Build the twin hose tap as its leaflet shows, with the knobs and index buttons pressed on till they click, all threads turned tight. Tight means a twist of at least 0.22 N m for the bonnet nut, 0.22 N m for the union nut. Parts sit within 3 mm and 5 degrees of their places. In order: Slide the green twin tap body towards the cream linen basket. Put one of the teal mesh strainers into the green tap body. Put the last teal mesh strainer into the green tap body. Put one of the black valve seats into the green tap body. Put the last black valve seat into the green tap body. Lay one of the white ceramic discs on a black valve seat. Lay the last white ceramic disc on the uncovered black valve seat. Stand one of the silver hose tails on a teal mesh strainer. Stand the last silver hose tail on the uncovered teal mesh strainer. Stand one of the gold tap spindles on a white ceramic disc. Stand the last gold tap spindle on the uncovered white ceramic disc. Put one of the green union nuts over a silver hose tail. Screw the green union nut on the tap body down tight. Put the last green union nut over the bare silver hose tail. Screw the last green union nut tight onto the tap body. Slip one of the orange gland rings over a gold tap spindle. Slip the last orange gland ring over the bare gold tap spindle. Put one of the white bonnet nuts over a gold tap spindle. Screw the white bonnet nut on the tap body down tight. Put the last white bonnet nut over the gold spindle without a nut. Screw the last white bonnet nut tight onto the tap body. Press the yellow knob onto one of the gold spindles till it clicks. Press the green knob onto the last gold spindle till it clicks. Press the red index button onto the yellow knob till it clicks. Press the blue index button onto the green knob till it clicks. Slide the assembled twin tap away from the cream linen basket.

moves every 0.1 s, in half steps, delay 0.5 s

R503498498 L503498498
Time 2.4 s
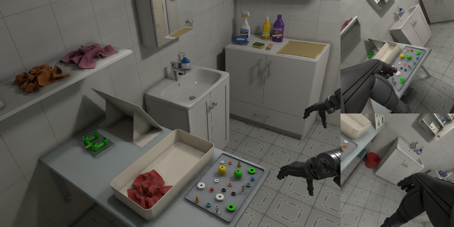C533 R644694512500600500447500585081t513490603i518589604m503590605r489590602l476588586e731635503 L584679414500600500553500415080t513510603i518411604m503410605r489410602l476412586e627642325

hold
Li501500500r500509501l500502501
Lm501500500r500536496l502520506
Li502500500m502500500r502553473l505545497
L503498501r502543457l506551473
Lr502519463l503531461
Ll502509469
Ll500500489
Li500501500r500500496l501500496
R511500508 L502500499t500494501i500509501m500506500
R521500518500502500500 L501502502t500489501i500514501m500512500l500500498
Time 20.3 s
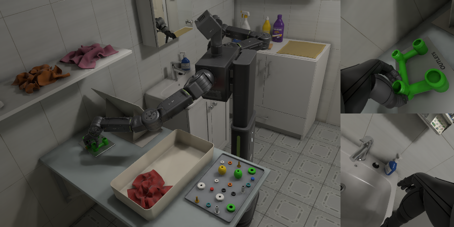C533 R562699766500600500440500580081t513490603i518589604m503590605r489590602l476588586e638667706 L363739565500600500590500456028t513481605i520441605m505441605r492466555l482467550e456690543

Lt505459481i498517493m499517491
L502498498t506458478i498519492m499519490r500500497
L504498496t506459478i497521491m499520489l501500498
L506498494m499521489r500500498
L508498492r500500498l500500498
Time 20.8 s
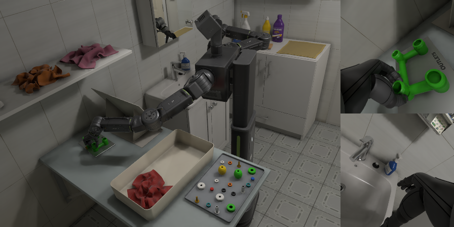C533 R562699766500600500440500580081t513490603i518589604m503590605r489590602l476588586e638667706 L363739565500600500590500456022t513480605i520445605m505445606r492466555l482467550e456690543

L512498488r500500498l500500498
L514498486
L516498484t505461479m497523488r500500498l500499498
L518498482t505463480i492523490m497525487r500499498
L519498480
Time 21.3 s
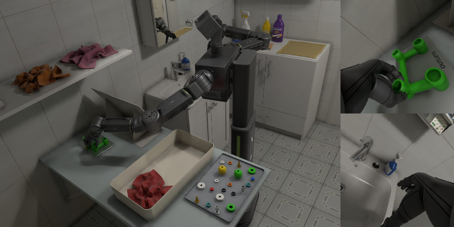C533 R562699766500600500440500580081t513490603i518589604m503590605r489590602l476588586e638667706 L363739564500600500590500456019t513477604i524446605m507444605r492467551l483467546e457690542

L517498478
L515498480t504466481i488523490m500527486r500499499l500499499
Lt504468482i487525489
hold
Li489527488m501525487r499499499
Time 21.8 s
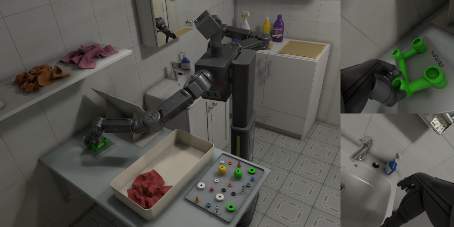C533 R562699766500600500440500580081t513490603i518589604m503590605r489590602l476588586e638667705 L365739563499600500590501456017t515473604i527445605m504443606r492466548l482466544e458690539

Lt503468482i492531486m500526486
hold
L504498490
L508498486
L515498478
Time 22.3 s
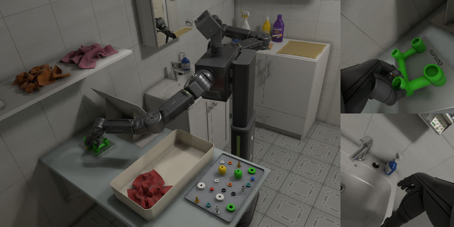C533 R562699766500600500440500580081t513490603i518589604m503590605r489590602l476588586e638667705 L366739561499600500590501456018t516472604i523440606m504442606r492465547l482465543e460690537

L525498467
L533498455
L542498443t501468482r500499500
L548498435498500498500e533476447
L552498433
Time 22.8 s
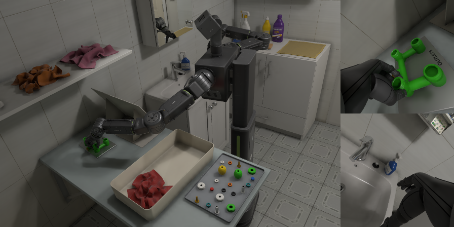C533 R562699766500600500440500580081t513490603i518589604m503590605r489590602l476588586e638667705 L366739561499600500590501456018t515472604i522440606m503443606r491464547l482465543e460690536

L552500431500502498500t500469483i495534485
L552500431
L552500431
L554498431t501466480i496529490m501521489
L554498431498502498500
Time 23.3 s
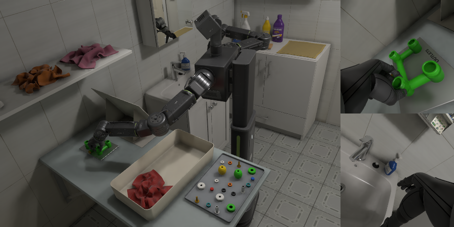C533 R562699766500600500440500580081t513490603i518589604m503590605r489590602l476588586e638667705 L373739553499600500590501456018t516472603i522439606m503444606r491464547l482465543e465688528

L554498433
L554500444t502486492i502529488m500505499
L548498447500502498500t501488493i502522491
L546500447500502498500t501487492m500502500
L537498455t495515509i502502500m501492508r500503509l501502507
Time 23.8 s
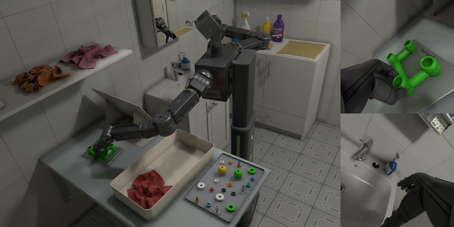C533 R562699766500600500440500580081t513490603i518589604m503590605r489590602l476588586e638667705 L382739541499600500589501455009t517466602i516436607m504454602r491464547l482465543e473681518

L525498469t495514509i501504500m501493508
Lt495512508i501505500m501495506
Lt497504503i500505500l500500502
Li500505500
Lt498501501i500506500
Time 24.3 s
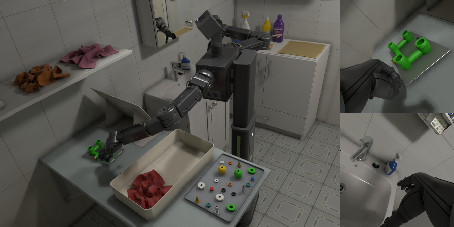C533 R562699766500600500440500580081t513490603i518589604m503590605r489590602l476588586e638667706 L392739528500600500588500453000t518451595i519448605m504465597r491464547l482465543e480669512

L500496502t499500500i499504499
L500484504t498507501i500497500m500493501
L500472510496500502500t498518501i500486500m501483501
L495462526490502506500t499522500i501481500m501480501
L491458544482504509500i500484499m500483500
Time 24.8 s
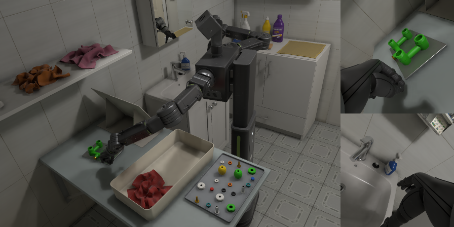C533 R562699766500600500440500580081t513490603i518589604m503590605r489590602l476588586e638667706 L394739526500600500588500453000t514462604i521454606m505459605r491467556l482467550e481664511

L482462570476506513500t500509499i499491498
L478470587474508515500
L473480595472508517500
L473490591474506517500
L476500579476504517500
